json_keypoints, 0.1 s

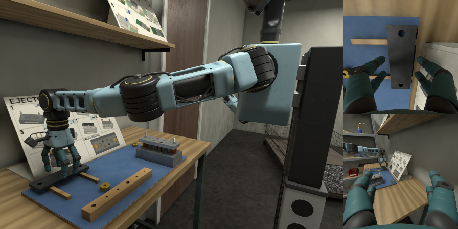R 473 -320 1157, 46 89 -7, 89 -46 2, 112, tips 19 -66 131, 19 66 131, -19 66 131, -19 -66 131. L 579 425 913, 0 0 -100, 100 0 0, 63, tips 19 40 131, 19 -39 131, -19 -40 131, -19 40 131. Base. Camera 5 774 1226, 46 -87 -20, -88 -47 4
{"right": {"points": [417.8, -425.8, 1165.7, 414.3, -289.4, 1155.7, 531.4, -349.7, 1158.9], "thumb": [18.6, -65.8, 131.2], "index": [18.6, 65.7, 131.2], "middle": [-18.6, 65.7, 131.2], "ring": [-18.6, -65.7, 131.2]}, "left": {"points": [579.4, 425.1, 1033.3, 620.8, 424.6, 913.3, 537.9, 424.9, 913.3], "thumb": [18.6, 39.9, 131.3], "index": [18.6, -39.2, 131.4], "middle": [-18.6, -39.9, 131.4], "ring": [-18.6, 39.9, 131.4]}, "base": [0.0, 0.0, 0.000]}

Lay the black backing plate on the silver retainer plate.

{"right": {"points": [417.9, -425.9, 1165.6, 414.4, -289.4, 1155.5, 531.4, -349.8, 1158.9]}, "left": {"points": [579.9, 424.8, 1017.9, 614.8, 424.4, 897.9, 545.1, 424.7, 897.9], "thumb": [18.7, 31.5, 130.3], "index": [18.6, -27.4, 129.9], "middle": [-18.6, -28.1, 129.9], "ring": [-18.6, 28.1, 129.9]}, "base": [-0.1, 0.2, 0.000]}
